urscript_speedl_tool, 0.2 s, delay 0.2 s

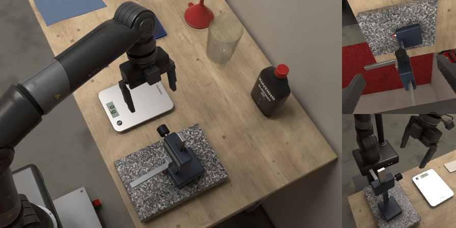R 1 898 483, 18 94 -29, 85 0 53, 110. Camera 2144, 5 90 44, 100 -5 0

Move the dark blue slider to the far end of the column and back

speedl(in_tool([0.000, 0.000, 0.000, 0.00, 0.00, 0.00]), a=5)
rq_move(0)
